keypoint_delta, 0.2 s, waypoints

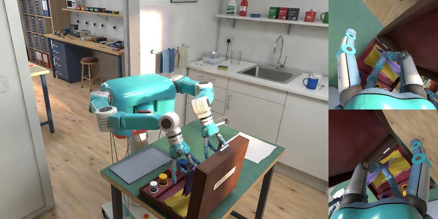R 104 648 851, 35 89 -31, -67 46 58, 1, tips 0 -10 121, 75 0 122, 0 5 119, -83 0 119. L 248 645 1014, 35 89 -30, 67 -46 -58, 0, tips 0 14 122, 76 0 122, 0 0 120, -76 0 122. Base. Camera 847, 1 41 91, 100 -2 0

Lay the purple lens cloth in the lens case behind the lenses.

R501518480500499498507496493t500503499i500500500m500497498r498500498 L500518481505497496505498495t500494497i500500500m500506496r500500500 B500500500
